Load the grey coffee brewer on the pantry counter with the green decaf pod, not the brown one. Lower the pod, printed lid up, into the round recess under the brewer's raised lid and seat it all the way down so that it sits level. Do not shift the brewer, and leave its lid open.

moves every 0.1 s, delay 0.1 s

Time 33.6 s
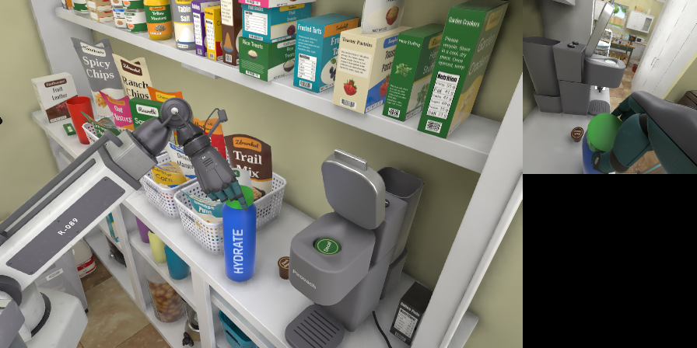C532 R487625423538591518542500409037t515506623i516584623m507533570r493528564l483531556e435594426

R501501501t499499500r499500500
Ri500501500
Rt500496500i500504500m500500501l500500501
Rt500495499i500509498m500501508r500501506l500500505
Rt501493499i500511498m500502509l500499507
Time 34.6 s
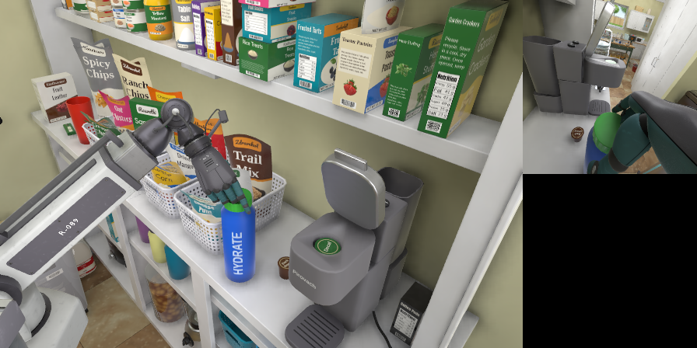C532 R487625422538591518542500409057t515496622i516601620m506536585r491530574l482531565e435594426

R499495501i500498501r500501503l500501502
R498487501r500501503l500501502
R496478500l500501502
R494471499l500500504
R492468498
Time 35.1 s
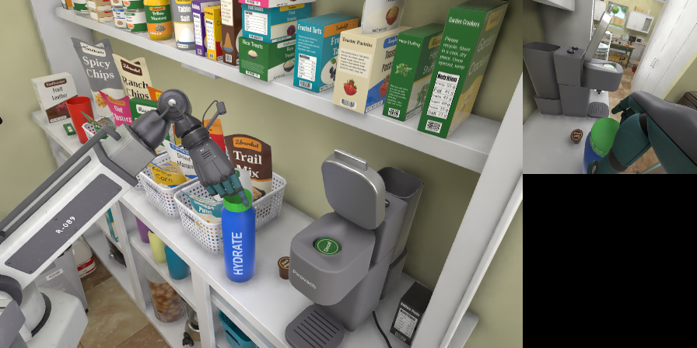C532 R485616422538591518542500409056t515496622i516599620m507536587r491532578l482532568e434587425

R490469497l500500501
R490474497l500500501
R493482498500500500500
R496489499
hold
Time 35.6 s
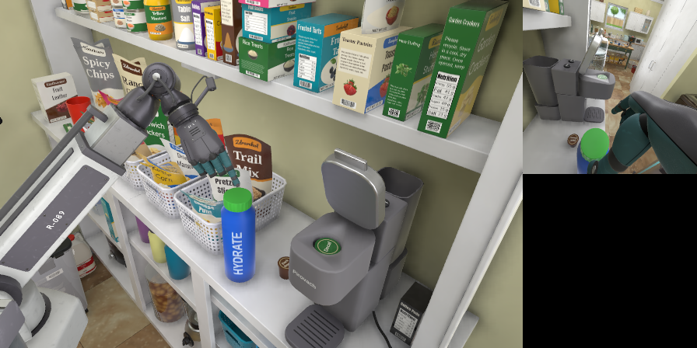C532 R481604420538591518542500409056t515496622i516599620m507536587r491532578l482532570e431576424

R499499501
hold
hold
hold
hold
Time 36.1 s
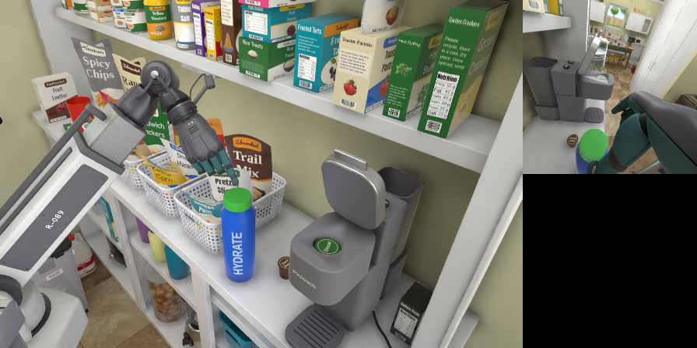C532 R481604420538591518542500409056t515496622i516599620m507536587r491532578l482532570e431576424

hold
hold
hold
hold
hold
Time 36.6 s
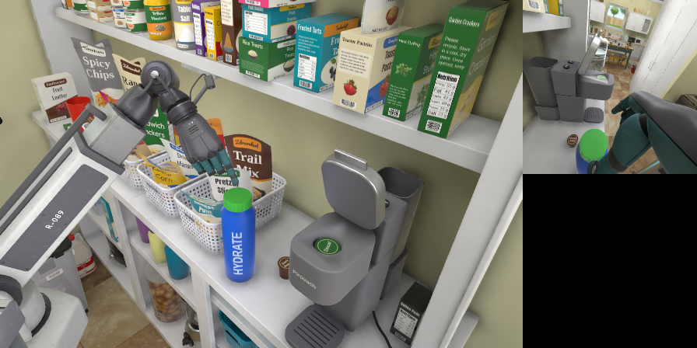C532 R481604420538591518542500409056t515496622i516599620m507536587r491532578l482532570e431576424

done
